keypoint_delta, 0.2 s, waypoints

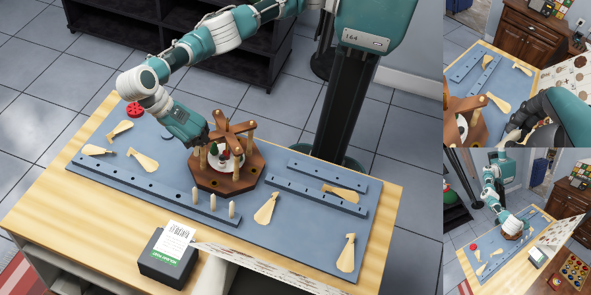R -57 883 751, 10 97 20, 90 0 -44, 5, tips 15 37 124, 24 58 125, 6 56 125, -9 41 57, -22 41 51. Base. Camera 1948, 1 78 63, 100 -1 0

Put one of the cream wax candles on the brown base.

R534480510490499497485499510t501514495i498493497m500494497r499501499l500500500 B500500500
